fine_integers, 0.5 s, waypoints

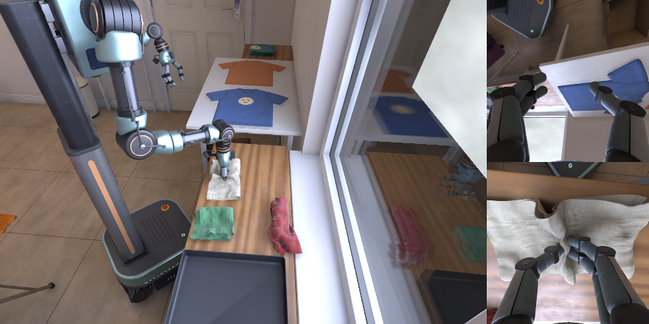R 329 -288 19, 1 2 -100, 56 83 2, 1, tips 0 -11 146, 12 6 148, -12 6 148. L 388 218 242, 14 -37 -92, 87 49 -7, 65, tips 0 42 145, 12 -40 146, -12 -40 146. Base. Camera -118 -1016 846, 45 60 -66, 81 -59 1
32876,-28757,1896,9243,29924,294,55,0,-1146,14635,1152,634,14778,-1152,604,14769,38812,21780,24176,13971,24328,-3704,6481,0,4193,14490,1152,-4011,14642,-1151,-3985,14631,0,0,0

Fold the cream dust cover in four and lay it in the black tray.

32709,-28853,1588,9261,29968,275,0,0,1397,13236,1151,-1320,13737,-1152,-1580,13675,38832,21743,24185,13972,24329,-3703,6464,0,4170,14487,1151,-4005,14637,-1151,-3992,14624,0,-3,-1
